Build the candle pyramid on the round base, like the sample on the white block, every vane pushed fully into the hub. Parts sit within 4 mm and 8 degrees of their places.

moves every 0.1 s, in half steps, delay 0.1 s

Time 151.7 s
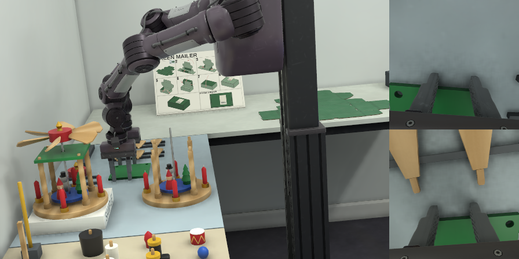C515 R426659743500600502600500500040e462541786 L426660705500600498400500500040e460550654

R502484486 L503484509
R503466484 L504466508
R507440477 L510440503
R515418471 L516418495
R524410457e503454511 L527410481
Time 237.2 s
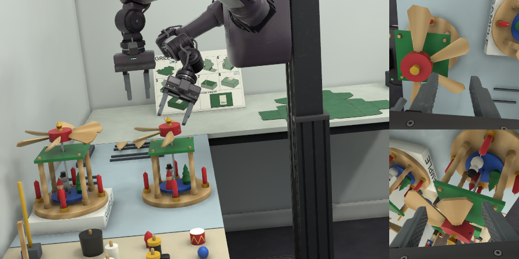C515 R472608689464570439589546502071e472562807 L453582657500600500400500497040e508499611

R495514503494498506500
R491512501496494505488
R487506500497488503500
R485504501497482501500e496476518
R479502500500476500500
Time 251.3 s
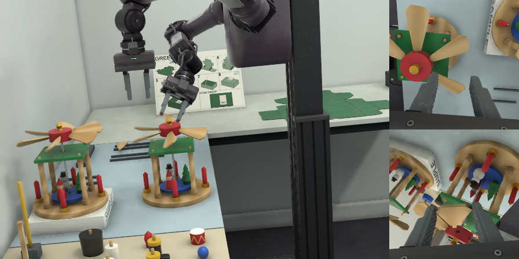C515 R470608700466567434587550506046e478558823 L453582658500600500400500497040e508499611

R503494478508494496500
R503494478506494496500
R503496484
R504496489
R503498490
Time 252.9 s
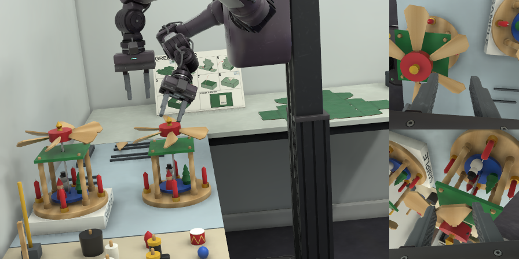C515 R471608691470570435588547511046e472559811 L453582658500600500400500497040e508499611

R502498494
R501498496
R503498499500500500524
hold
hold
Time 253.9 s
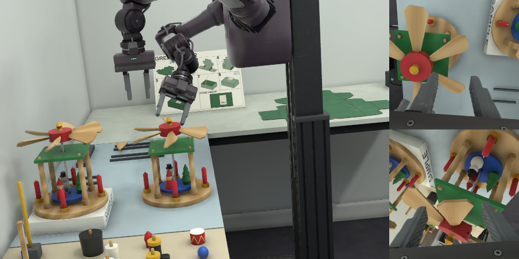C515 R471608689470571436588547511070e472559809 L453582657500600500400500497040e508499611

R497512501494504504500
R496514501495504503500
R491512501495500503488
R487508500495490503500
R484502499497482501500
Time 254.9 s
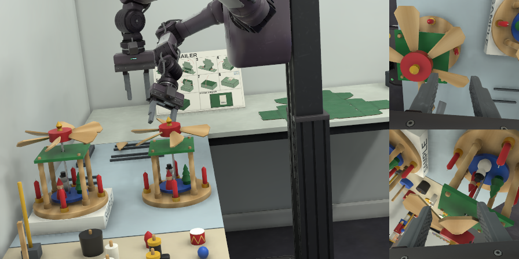C515 R462612687488567426581550532059e471554813 L453582658500600500400500497040e508499611

R476498488500466500500
R477498486500466500500
R480498483498466499500
R480498483498468499500
R483498482500468500500
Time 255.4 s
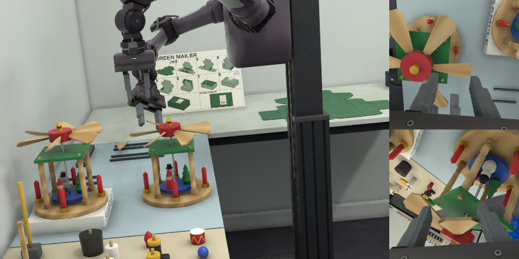C515 R455611683513566426566550556059e466549804 L453582658500600500400500497040e508499611

R483498480500466500500
R486498479499466502500
R488498479500470500500
R489498482500474500500
R492498485499478502500
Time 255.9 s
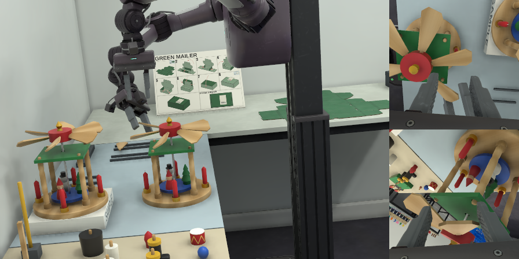C515 R450611676535566433546550573059e462543786 L453582657500600500400500497040e508499611

R497498491500482500500
R498496493500488500500
R499496496500492500500
hold
hold
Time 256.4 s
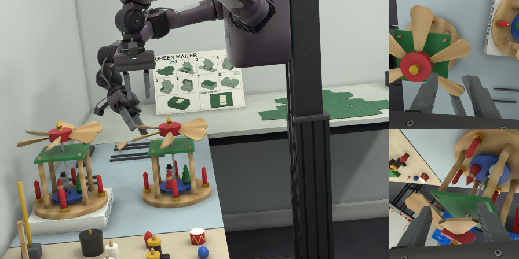C515 R449611673543566439535550579059e462540777 L453582658500600500400500497040e508499611

hold
hold
hold
hold
R503500503
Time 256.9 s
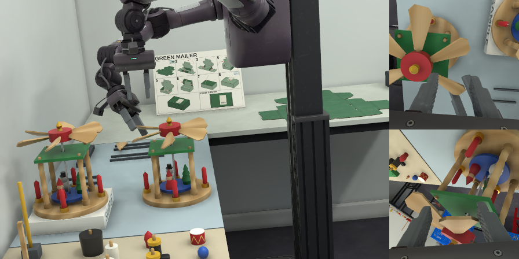C515 R449611673543566439536550579058e462540777 L453582658500600500400500497040e508499611

hold
R503498503
hold
hold
hold
hold
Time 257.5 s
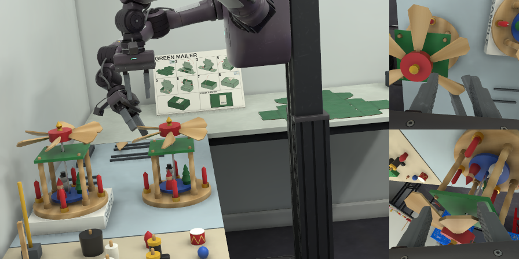C515 R449611674543566439536550579058e462540778 L453582658500600500400500497040e508499611

R493498510
R480498517
R469498526502502501500
R462500534503506499500
R454504552506512494500
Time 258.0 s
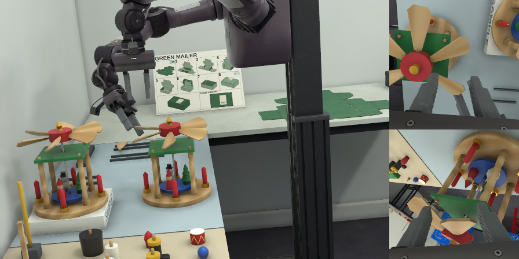C515 R443611677542567439537549579058e462539778 L453582658500600500400500497040e508499611

R448508571511520491500
R454512586512524489500
R465518596510524489500
R476522600510522489500e504500560
R485522600510520489500
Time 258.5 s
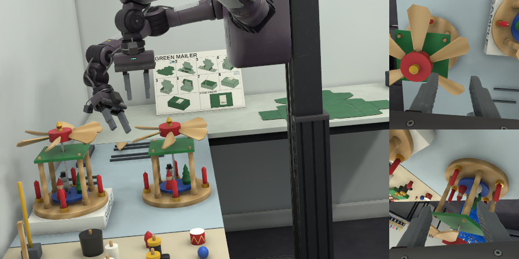C515 R430615699537569437556537574058e462539793 L453582658500600500400500497040e508499611

R487522599510522489500
R489526599512524489500
R488526601510522489500
R488526601510522489500
R487524601510524489500
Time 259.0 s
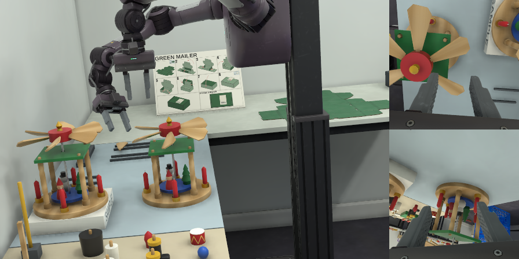C515 R426622727531571437575523562058e467541811 L453582658500600500400500497040e509499611

R487524599510526489500
R489526599510526489500
R489526599508526488500
R487524601507524490500
R487524599507522492500
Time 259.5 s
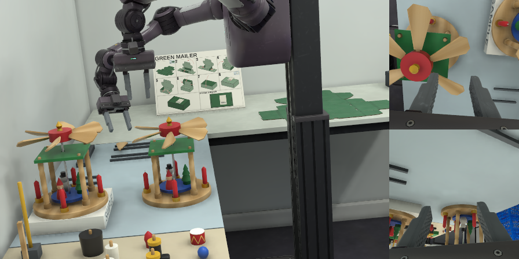C515 R422630755523574436590509543058e473542823 L453582658500600500400500497040e509499611

R488524597506520494500
R489524599506520496500
R489524599503518497500
R489524599503518499500
R487522599503518499500
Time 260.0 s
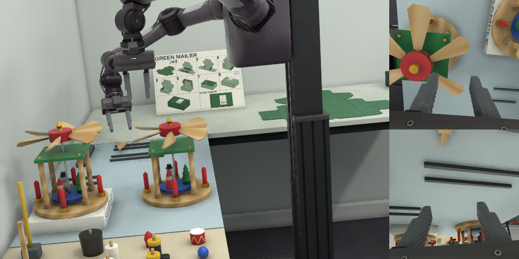C515 R418637783515576436597502525058e476544828 L453582658500600500400500497040e508499611

R487522599503516499500
R488524597503516499500e489520475
R489524593503518499500e490528474
R489518579501518498500e495536471
R492516556500516500500e498538474
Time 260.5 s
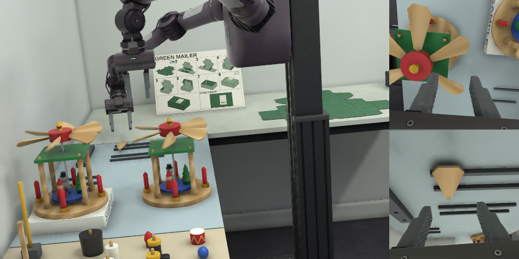C515 R414644810505576436600500508058e475551823 L453582658500600500400500497040e508499611

R499516523502510501500e499530479
R502518494e499520485
R504510489
hold
hold
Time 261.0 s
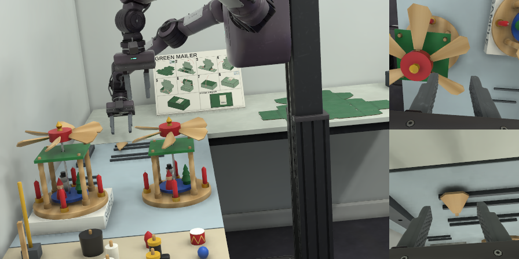C515 R413648814502577436600500502058e475554821 L453582658500600500400500497040e508499611

hold
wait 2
R504496495
hold
R505496497
hold
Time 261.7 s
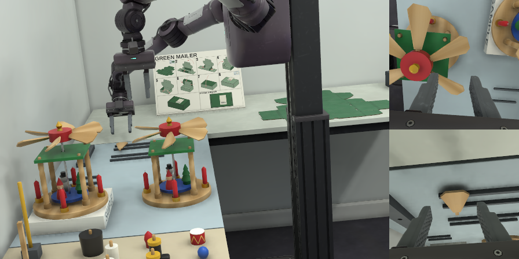C515 R413648814501577436600500502058e475554821 L453582658500600500400500497040e508499611

hold
R505504491
R505514485
R507522477
R507526473
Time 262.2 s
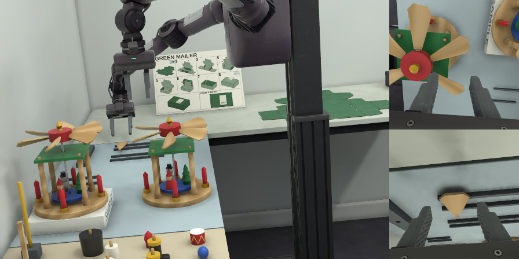C515 R413651811502577436600500502058e475556820 L453582658500600500400500497040e508499611

R505524477
R504520480
R504514482
R504508487
hold
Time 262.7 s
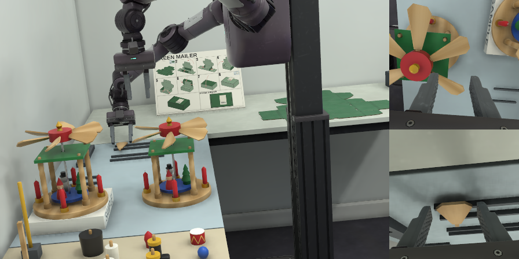C515 R413657806502577436600500502058e475560817 L453582658500600500400500497040e508499611

R505500497
R504498499500500500477
hold
hold
hold
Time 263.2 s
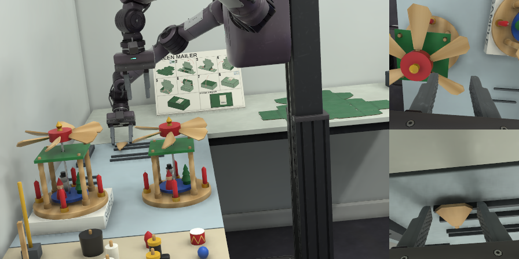C515 R413657806502577436600500502058e475560816 L453582658500600500400500497040e508499611

hold
hold
hold
hold
R507482498
R513466494
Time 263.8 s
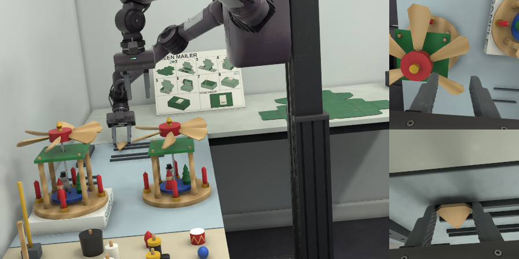C515 R413656806502577436600500502047e475559818 L453582658500600500400500497040e508499611

R532458485498500499500
R551454472
R551456472e555484572
R542470480e540496544
R526486485500500500500e522500522
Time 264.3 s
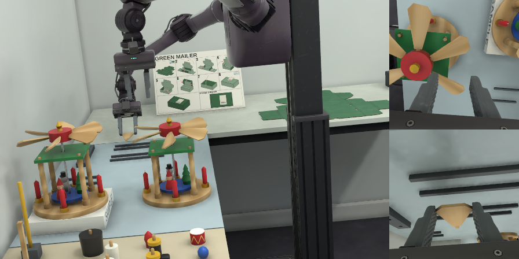C515 R423646801501576435600500502047e488551837 L453582658500600500400500497040e508499611

R509494490
hold
hold
hold
hold
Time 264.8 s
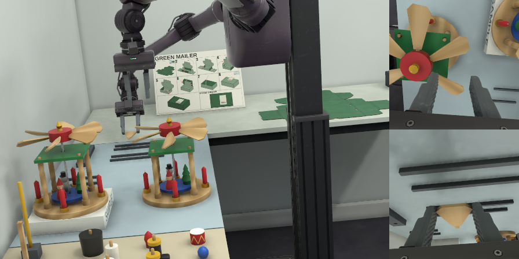C515 R424645800501576435600500502047e489551839 L453582658500600500400500497040e508499611

B500501500
B498507500
R503498499 B496518500
B494531499
B491542499
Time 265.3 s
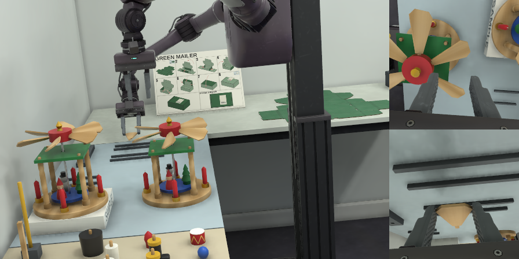C515 R426646794501576435600500502047e491551832 L454582652500600499400500497040e510499603

B489550500
B488556500
B488558500
B487559499
B488556499
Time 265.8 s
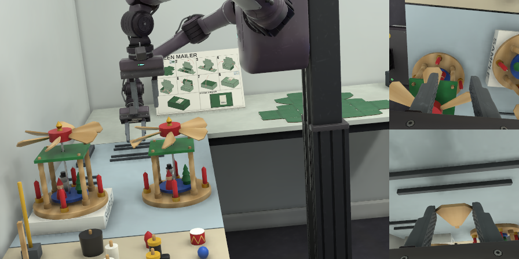C515 R434645762501576436600500502047e499551801 L462582620500600500400500497040e518499573

B489552499
B490545500
B492536500
B495524500
B497513500
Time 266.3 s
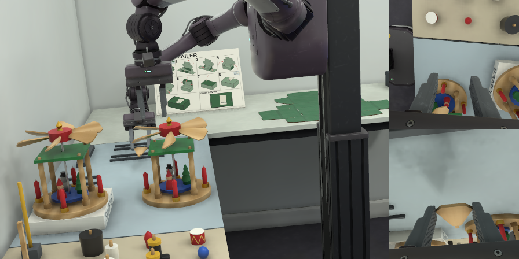C515 R440645739501577436600500502047e505551778 L468582596500600500400500498040e523499550

hold
hold
hold
hold
hold
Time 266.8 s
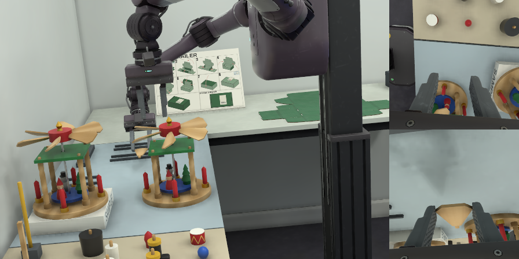C515 R440645739501576435600500502047e505551778 L468582597500600500400500498040e524499549

R512486489501500504500
R524476485499500508500
R541460477500500515500e568492549
R553444467501500521500
R559432460502500526500
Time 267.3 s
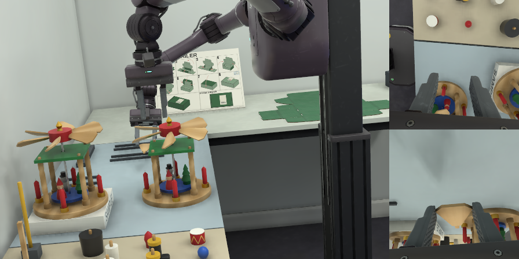C515 R448637734492577436599511502047e521548788 L468582597500600500400500498040e524499549

R562426451500500527500
R563428442498500527500
R563430440498498525500
R560432437499498523500
R556436432497498522500
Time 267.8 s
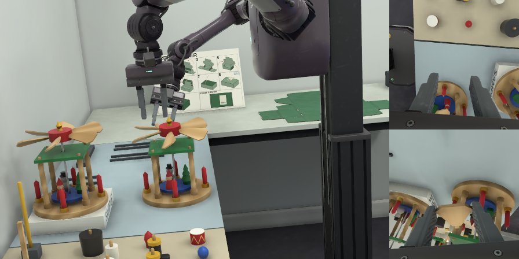C515 R464617719474573437594535502047e542534797 L468582597500600500400500498040e523499549

R547446425497498522500
R535458423497498522500
R520476437497500516500
R507492458498500508500
R503498478
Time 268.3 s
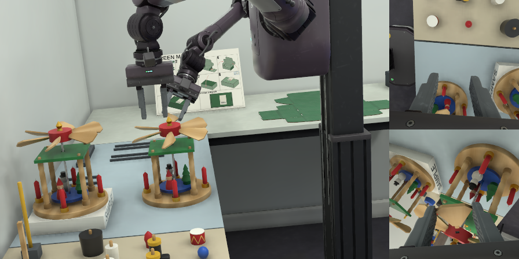C515 R472608702463566435587550501047e545532797 L468582596500600500400500498040e523499549

hold
hold
hold
hold
hold
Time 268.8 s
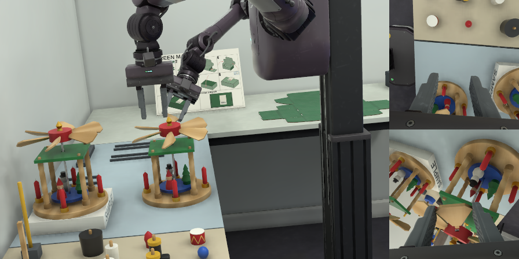C515 R472608701463566435587550501047e545532797 L468582597500600500400500498040e523499549

R499500502
R497500501
R499500502
R502500501
hold
hold
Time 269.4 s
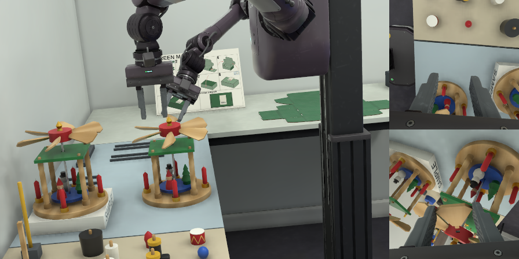C515 R471609701463566435587550501047e545532797 L468582597500600500400500498040e523499549

R504494489504500499500
R505490478508502501500
R504490476510502501500
R504492476509500499500
R504494480504500499500
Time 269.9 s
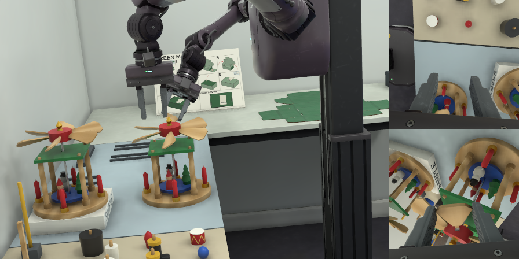C515 R472607696462570440587550504047e540536797 L468582597500600500400500498040e523499549

R503498484
R504500489
R504500489
R504500489
R502500488
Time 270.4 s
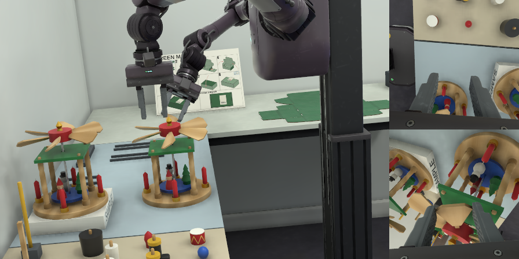C515 R472607693462571440587550504047e538538796 L468582597500600500400500498040e523499549

hold
hold
hold
hold
hold
R502500494
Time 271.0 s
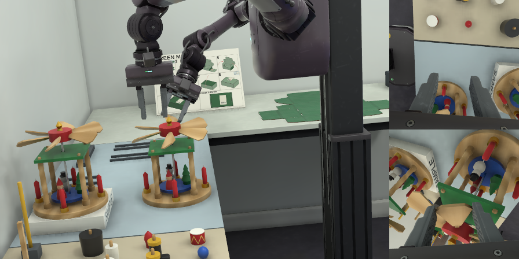C515 R472607692462571440587550504047e537539796 L468582597500600500400500498040e523499549

R502500488
R500500487500498500500
R499498491500496500500
R497498495500494500500
hold
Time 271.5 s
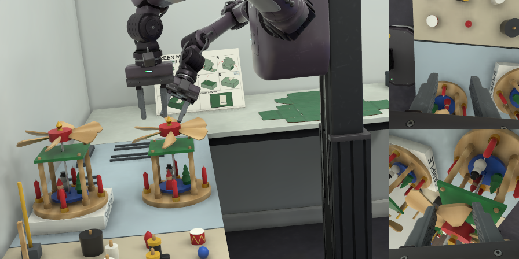C515 R471607690464571439587549506047e534541795 L468582597500600500400500498040e523499549

R500498494500496500500
R500498494500496500524
hold
hold
hold
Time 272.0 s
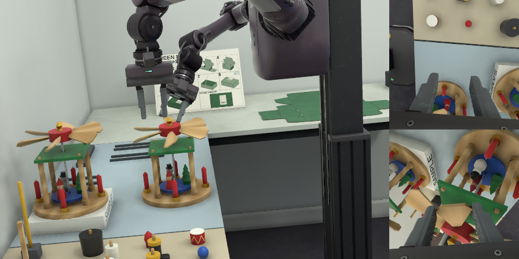C515 R470607689465571439587549508052e534541795 L468582597500600500400500498040e523499549

hold
hold
hold
hold
hold
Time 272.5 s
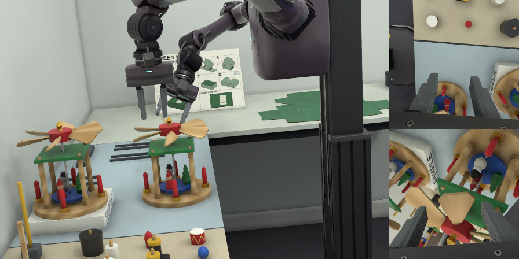C515 R471607689466571438587549508071e533541794 L468582597500600500400500498040e523499549

hold
R504498501
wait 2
R502500501
hold
R501498503 L501500503500500500472
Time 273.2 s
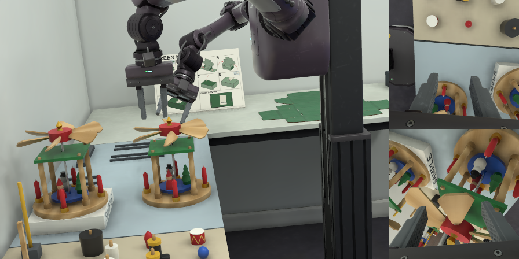C515 R471607689466571438587549508071e534541795 L468582597500600500400500498040e523499549

R502498513 L494506511500496500500
R504498527 L486514523499490502500
R505500537 L474526542499482502500
R506502546505498497500 L462536559499476502500
R511510550514498488500 L452544571499470504500
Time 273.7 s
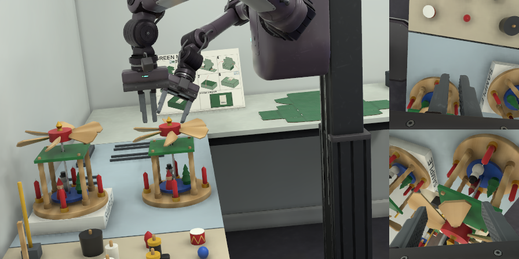C515 R472607697467572440587548510071e540536796 L462588605499600499401499485012e513499556

R518514548521498481460 L449548574501468504500
R526516538526498479460 L451550575503468505500e431516566
R536518526528498478460 L455550574503472505500
R549518511528496478500 L459550575501480503500
R560518496528496478460e437526480 L462552574503486499500
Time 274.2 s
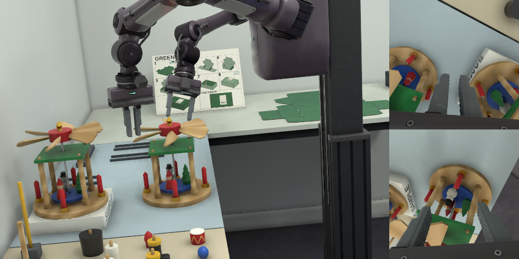C515 R480612706484589458594526521045e534538795 L448603627497600499409497459012e494504574

R570516478530496478467e416536467 L463552570503488497500
R575508463531496483500e396538450 L470548562503490499500
R568502446529498488500e374526428 L486534537503492499500
R559496435528500492500e353492400 L501518515501494498500
R553490433527500494500e351446374 L507506504
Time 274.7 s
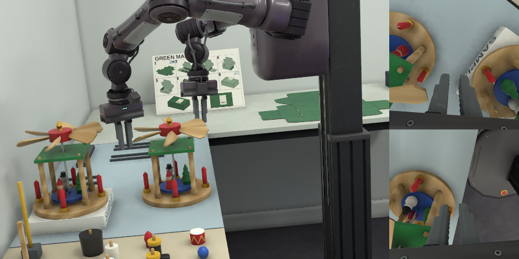C515 R497614696498599483596506527012e504543778 L442614641500600500413500450012e486512589

R545490439528502497500e369424359
R529498457523502499500e413438380 L503500497502500501500
R511504478513502500500e461466431
R502504492e489486475 L504498501
hold
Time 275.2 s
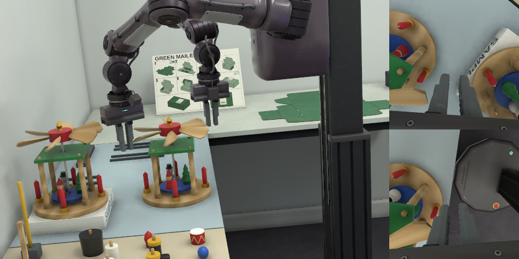C515 R503614686499600501597500526012e483530753 L442614641500600501413500450012e486513588

R502500501
hold
hold
hold
hold
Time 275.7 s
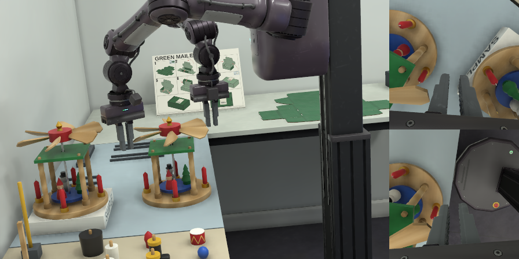C515 R503614686500600500597500526012e483530754 L442614641500600501413500450012e486513588

R503498497
L503498499
hold
hold
R500500500 L504500501
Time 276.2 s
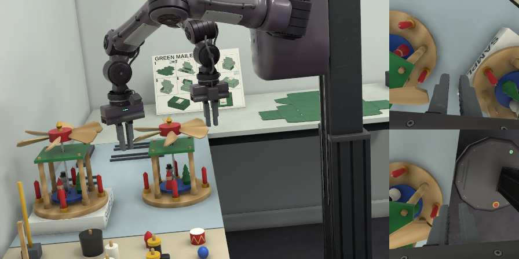C515 R503614686500600500597500526012e483530753 L442614641500600501413500450012e486513588

R493498496 L508498509
R487494494e497482495 L514496515498500499500e497502510
R487488494e498470493 L515492513e498494512
R492486493e499474496 L514488509
R496492492e499478491 L511490504
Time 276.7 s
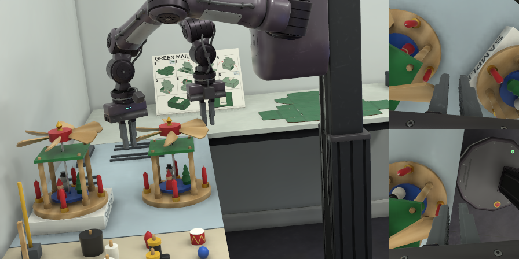C515 R500612684500600500597500526012e483525752 L445613644500600500413500450012e486511590

R497498495e499484496 L508496502
R497498497500500500500
hold
hold
hold
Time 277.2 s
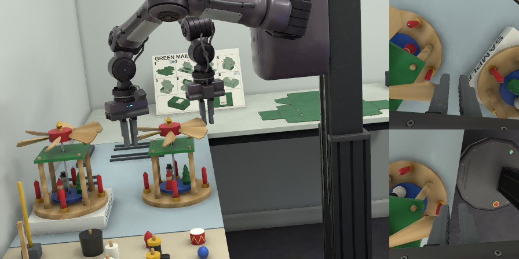C515 R500612684501600500596499526011e483523751 L445612644500600499413500450012e486511590

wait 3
R501498498e501490498 L503500499
R505498504e503484503 L499500496
R505500518e510478514 L500500481
R500502534e519470533 L505500464
R476500543e528470549 L529500455
